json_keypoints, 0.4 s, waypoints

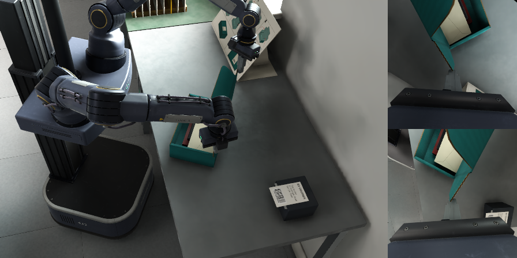R 589 -198 952, 0 16 -99, 85 52 8, 0. L 592 197 952, 0 -16 -99, -85 53 -8, 0. Base. Camera 675 -1004 2037, -13 62 -78, 97 26 4
{"right": {"points": [589.4, -217.1, 1070.8, 580.9, -203.6, 951.4, 597.9, -193.2, 953.1]}, "left": {"points": [591.7, 215.4, 1070.7, 583.2, 201.9, 951.3, 600.1, 191.3, 953.0]}, "base": [0.0, 0.0, 0.000]}

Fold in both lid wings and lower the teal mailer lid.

{"right": {"points": [560.4, -217.1, 1069.3, 551.6, -202.4, 950.1, 569.7, -193.5, 951.5]}, "left": {"points": [562.6, 213.8, 1068.9, 553.8, 199.9, 949.7, 571.6, 190.9, 951.1]}}
